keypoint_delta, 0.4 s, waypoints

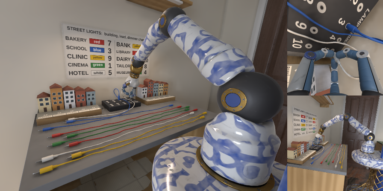R -87 223 872, -22 91 36, -51 -42 75, 8, tips 0 -11 139, 11 4 131, -12 5 132. Base. Camera 279, 1 25 97, 100 -4 0

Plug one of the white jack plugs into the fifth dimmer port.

R501508506496497506504504494t500504499i484494487m515495489 B500500500
